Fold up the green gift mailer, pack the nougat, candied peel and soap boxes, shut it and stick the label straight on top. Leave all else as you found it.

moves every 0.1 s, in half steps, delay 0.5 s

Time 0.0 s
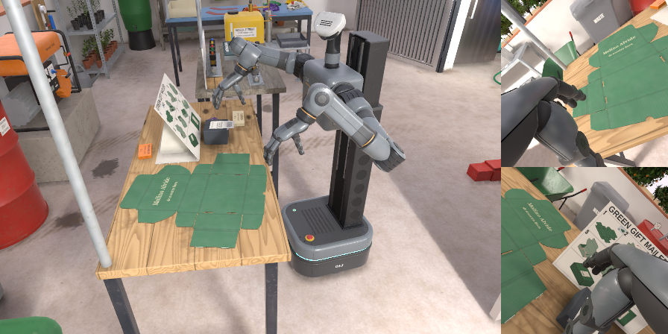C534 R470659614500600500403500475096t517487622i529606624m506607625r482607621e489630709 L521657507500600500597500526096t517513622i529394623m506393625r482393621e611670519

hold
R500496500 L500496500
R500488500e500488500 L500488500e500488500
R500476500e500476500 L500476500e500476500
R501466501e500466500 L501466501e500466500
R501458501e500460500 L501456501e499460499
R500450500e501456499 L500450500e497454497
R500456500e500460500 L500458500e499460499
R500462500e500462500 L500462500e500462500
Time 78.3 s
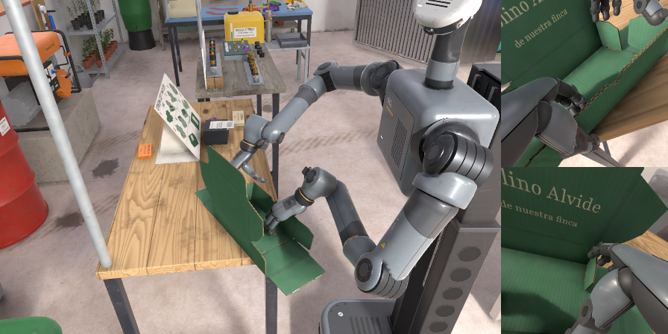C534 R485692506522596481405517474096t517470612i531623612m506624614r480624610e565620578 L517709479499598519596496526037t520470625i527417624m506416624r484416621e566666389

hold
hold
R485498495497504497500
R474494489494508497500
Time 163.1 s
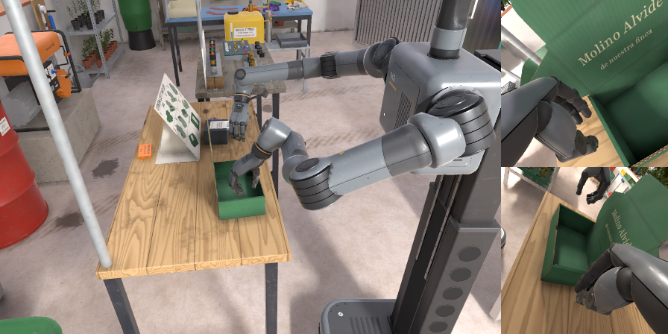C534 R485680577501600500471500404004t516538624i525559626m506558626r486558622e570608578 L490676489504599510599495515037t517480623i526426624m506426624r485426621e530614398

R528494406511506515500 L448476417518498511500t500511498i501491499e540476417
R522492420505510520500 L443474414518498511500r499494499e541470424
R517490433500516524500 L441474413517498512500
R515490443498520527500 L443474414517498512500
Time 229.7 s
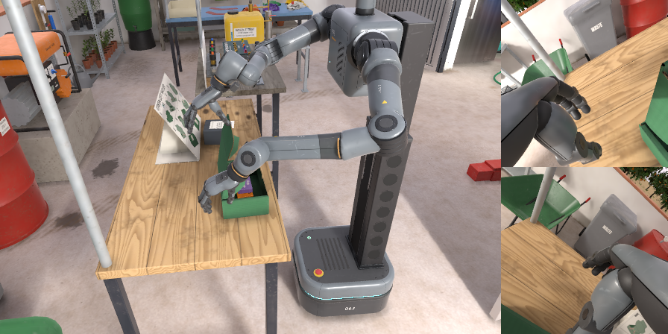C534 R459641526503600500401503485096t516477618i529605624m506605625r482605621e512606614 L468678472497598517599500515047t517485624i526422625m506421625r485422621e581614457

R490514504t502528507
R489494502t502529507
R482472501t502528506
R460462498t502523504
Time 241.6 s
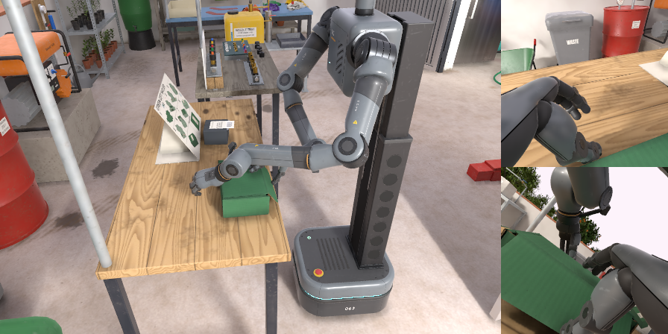C534 R505697533434575489426433489092t518497623i529605624m506605625r482605621e535640620 L452697520492584554599500514047t517485624i526422625m506421625r485422621e566639478

R475482499501502499500
R468474497502500496500
R472472496500500494500t501503501
R482480498499500496500t500504501
Rt499504501e490490498
Rt499505501 Lt499503500
Rt498505501 Lt499504500
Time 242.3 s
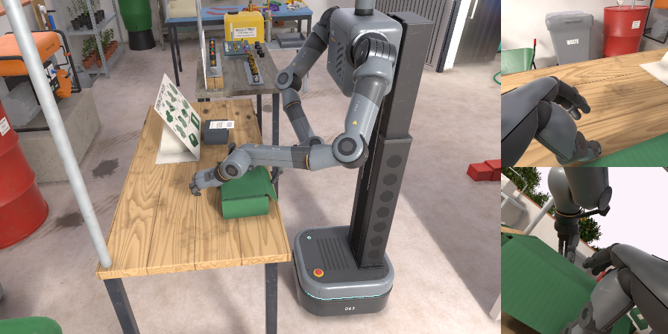C534 R502694533436576490425435489096t519490622i529605624m506605625r482605621e533640621 L452697520492584554599500514045t517483624i526422625m506421625r485422621e566639478

hold
Rt498505501 Lt499505500
hold
Rt498505501
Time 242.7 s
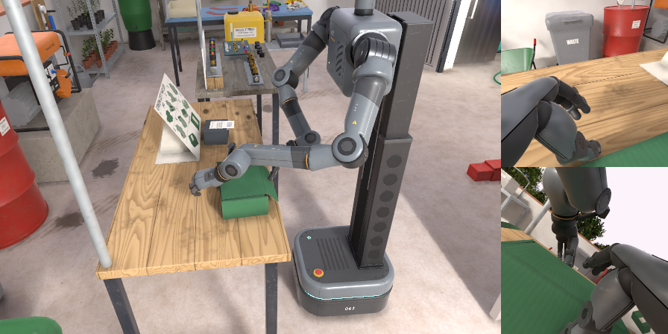C534 R500691533439578490422438488096t519489622i529605624m506605625r482605621e530637623 L452697520492584554599500514044t517483624i526422625m506421625r485422621e566638478

Rt498505501 Lt500506500
Lt500506499
Rt498505501
hold
Rt498505501 Lt500507500
hold
Rt498505501
hold
Rt498505501 Lt499507501
hold
Lt499506500
hold
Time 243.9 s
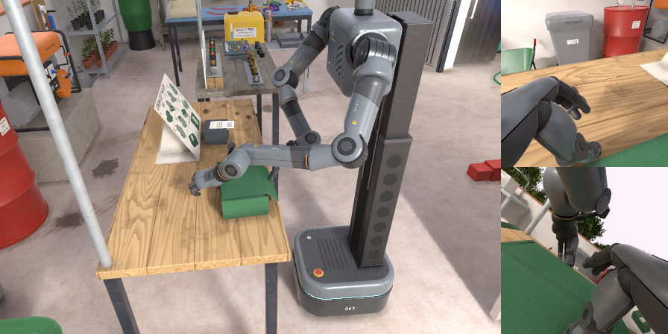C534 R500691532439578490422438489096t517489622i529605624m506605625r482605621e530637622 L451696520492584554599500514048t517486624i526422625m506421625r485422621e566638478

hold
Lt499505500
hold
hold
R494500503
hold
hold
Lt499504500
hold
hold
Lt499504499
hold
Rt499505501
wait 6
Lt499505501
hold
hold
hold
R507506502501502499500
R518514502503502497500
R524518502503500497500
R524522502
R518522502t501499500 Lt499503499
R515522502500500500500
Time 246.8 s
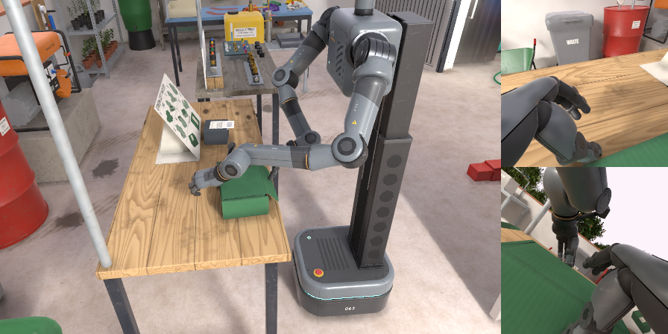C534 R500691532439579490422438489096t517490622i529605624m506605625r482605621e530637622 L451696520492584554599500514047t517486624i526422625m506421625r485422621e566638478

R510514502
Rt501499500
Rt501500500
hold
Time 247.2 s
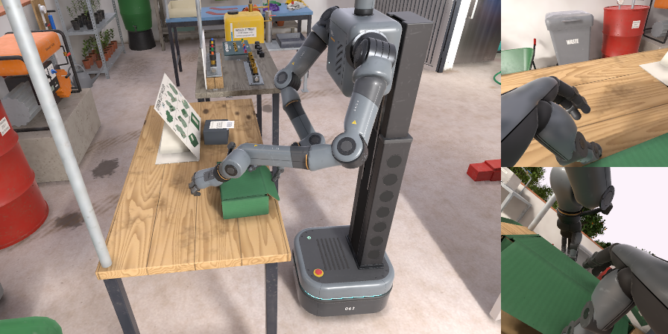C534 R505695533440580491421440488094t516495623i529605624m506605625r482605621e532639622 L451696520492584554599500514048t517486624i526422625m506421625r485422621e566638478

Rt501501500
Rt501501500
hold
hold
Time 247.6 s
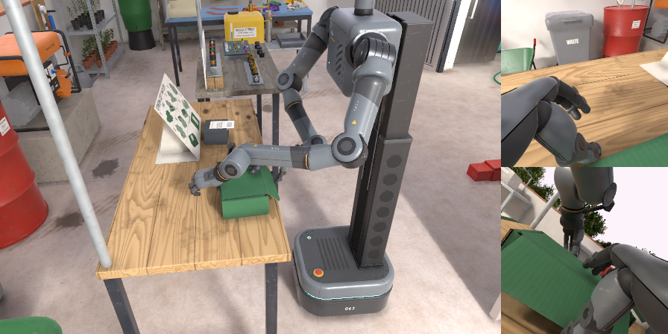C534 R506697533441580491421440488096t517493623i529605624m506605625r482605621e534640622 L451696520492584554599500514047t517485623i526422625m506421625r485422621e566638478

hold
hold
Rt501502501
hold
R493490498 Lt500503501
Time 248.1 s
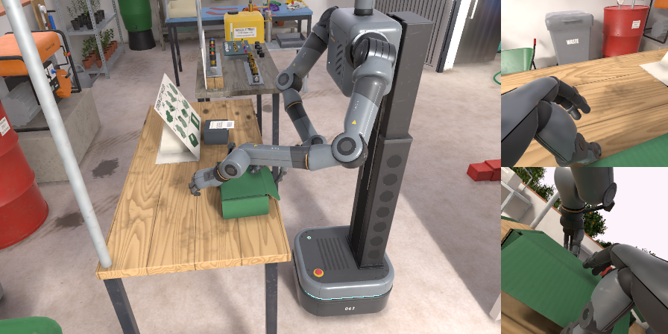C534 R506697533441580491421440488096t517492622i529605624m506605625r482605621e534640622 L451696520492584554599500514047t517485623i526422625m506421625r485422621e566638478

R487480498
R482474498
R477472499
R475472496e479482503
R472470496500500500500
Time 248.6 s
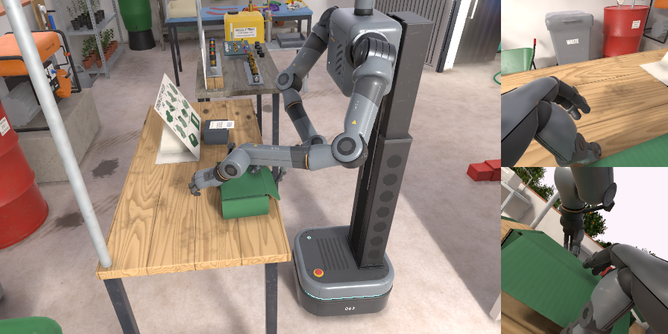C534 R506697533441580491421440488096t518492622i529605624m506605625r482605621e534640622 L451696520492584554599500514047t517485623i526422625m506421625r485422621e566638478

R472470496 Lt499503500
R472470496499500499500 Lt499503499
R472470496500500497500
R475474496500500497500t500505501
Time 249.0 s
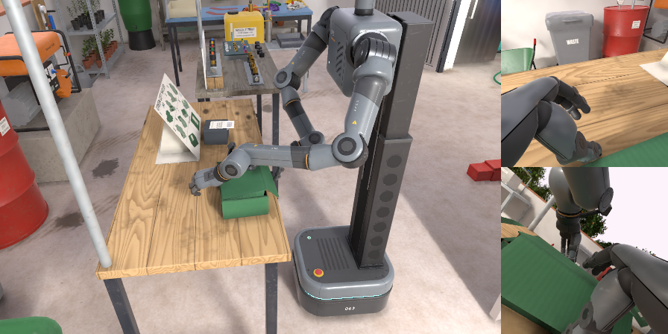C534 R503691533441580491420441488096t518488622i529605624m506605625r482605621e531638623 L452696520492584554599500514047t517485624i526422625m506421625r485422621e566638478

R482484498
hold
R497498500t500504501
hold
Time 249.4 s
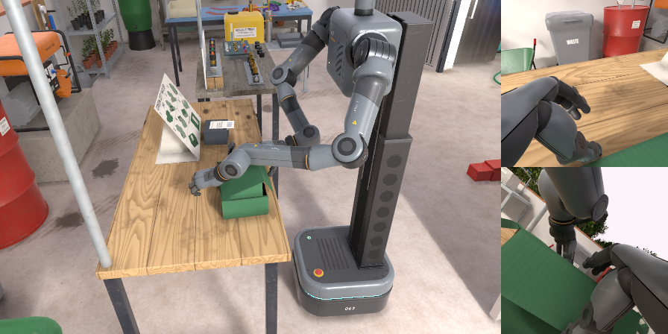C534 R498686532442581491420441488096t517489622i529605624m506605625r482605621e528635624 L452696520492584554599500514047t517485624i526422625m506421625r485422621e566638478

hold
Lt499504500
hold
hold
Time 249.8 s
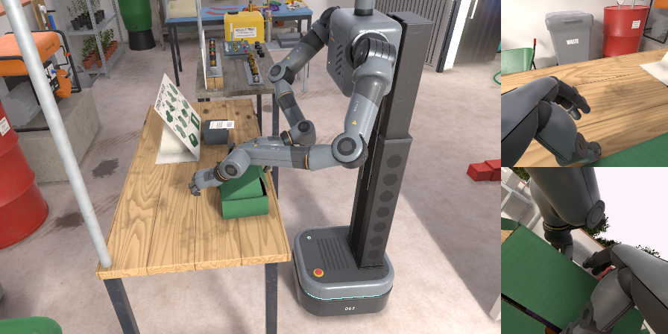C534 R495682531444582491419443488096t517491622i529605624m506605625r482605621e526634625 L451696520492584554599500514046t517484623i526422625m506421625r485422621e566638478

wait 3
R486500499502500493500 Lt500505500
R473498498502500485500
R470502497502500479500
R475506499504500475500e490488507 Lt499505500
R479512501504500469500e490488507
R483514502506500468500
R491508502502500479500
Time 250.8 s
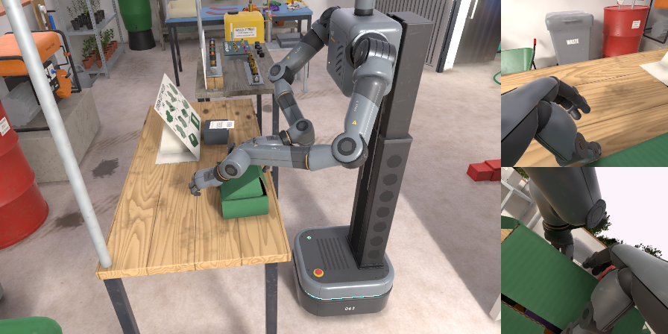C534 R493682531447584492417446488096t517490622i529605624m506605625r482605621e526633625 L451696520492584554599500514046t517485623i526422625m506421625r485422621e566638478

R496502501
Rt499504501
R499500501
Rt498504501
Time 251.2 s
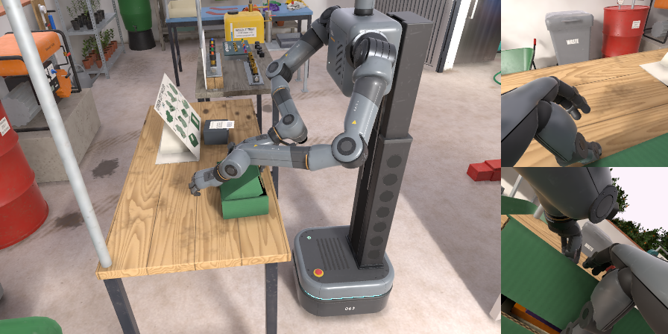C534 R489685531466594495407465487096t518490622i529605624m506605625r482605621e524631626 L451696520492584554599500514047t517485623i526422625m506421625r485422621e566638478

hold
Rt498504500
hold
Rt498504501
hold
Lt499504501
R499502501501498499500t499504501
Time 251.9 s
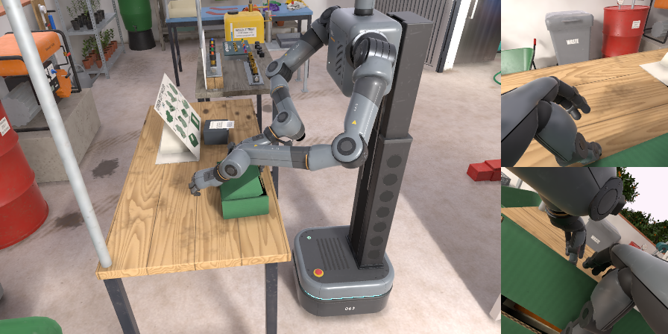C534 R488685531472596495405471487096t518490622i529605624m506605625r482605621e524631627 L451696520492584554599500514047t517485623i526422625m506421625r485422621e566638478

R499506501503498486500 Lt499503500
R497512503505500473500
R503512503506500468500t499503500
R513508502506500468500m500499500 Lt499502500
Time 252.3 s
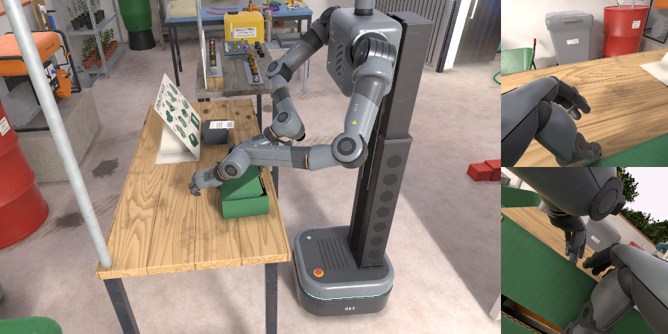C534 R488685531472596495405471487096t517491622i529605624m506605625r482605621e524631627 L451696520492584554599500514047t517486624i526422625m506421625r485422621e566638478

R522506504503500470500e497498500
R535506506502500473500i500497501m500496501 L502502496
R539500504504498480500t500501500i500497501 L496484466494500500500
R542502505502500485500t501496500i500499500m500495501 L491462429486500499500t499502499
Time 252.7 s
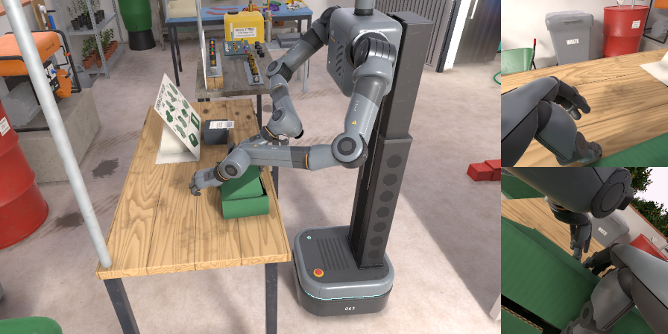C534 R489687531487599498402487486096t516491622i529605624m506606624r482605621e524631627 L451696520492584554599500514047t517486624i526422625m506421625r485422621e566638478

R544504506502500487500m500495501 L495450406482500498500t500499500
R544506506502500490500t501496500i500501500 L505454403482500498500t501498500
R541508506502500493500 L519456406482500498500
R541512506 L530456409480500496500
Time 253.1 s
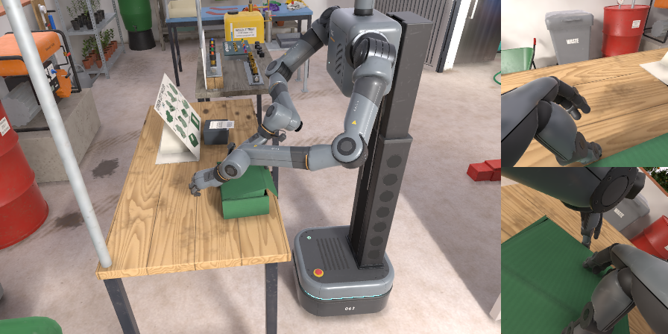C534 R496688533506600500401506485095t516494622i529604624m506607624r482605621e524631627 L451696517493585552599500514048t516487624i526422625m506421625r485422621e566637477

R530512505502500496500 L544458415476500495500e540446452
Rm500492502 L555456422472500496500
L564458425472500496500
R504510502m500490503 L564460433473500495500
